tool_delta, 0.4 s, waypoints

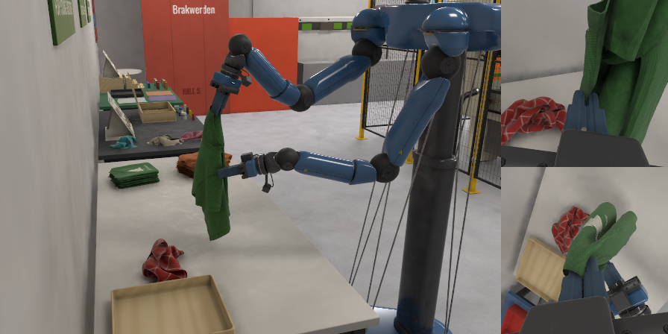R -114 306 1524, -36 93 -7, 57 28 78, 6. L -96 504 1476, -96 25 15, 17 6 98, 3. Base. Camera 800, 0 31 95, 100 0 0

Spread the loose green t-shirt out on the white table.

R498504501504507490494 L504495488496498508502
